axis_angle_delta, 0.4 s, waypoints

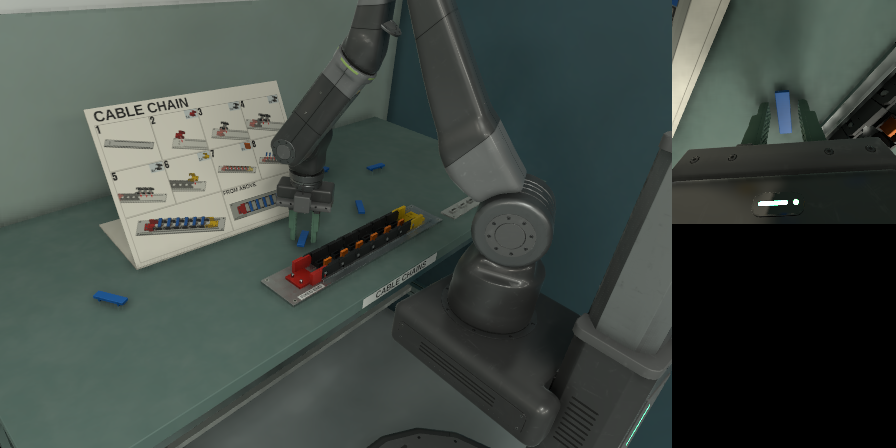R 443 117 15, 0 0 -100, -74 -67 0, 33. Base. Camera -262 686 593, 63 -59 -52, -65 -76 8

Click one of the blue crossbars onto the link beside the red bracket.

position: 0.0 0.0 0.0; rotation: -0.16 -0.52 -0.84 0.4; gripper: 0.0
base: 0.0 0.0 0.0
